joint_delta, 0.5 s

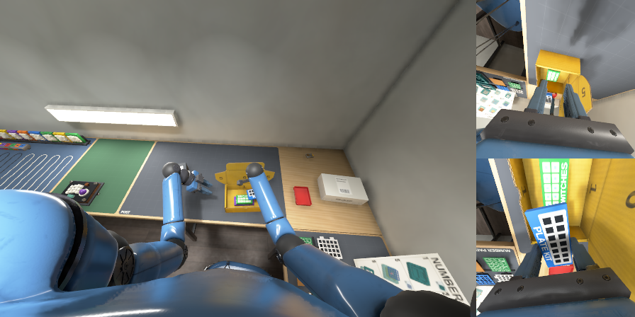R joints -28 20 79 -14 -100 95, 520 -44 132, 8 -22 -97, 94 35 0, 57. L joints 22 6 99 39 -107 -87, 469 227 178, 13 -59 -79, 97 23 -2, 34. Torso joints 805. Base. Camera 105 12 925, 62 10 -78, 16 -99 0

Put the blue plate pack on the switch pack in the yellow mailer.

R418576344517541689498 L499499502500500501500 B500500500
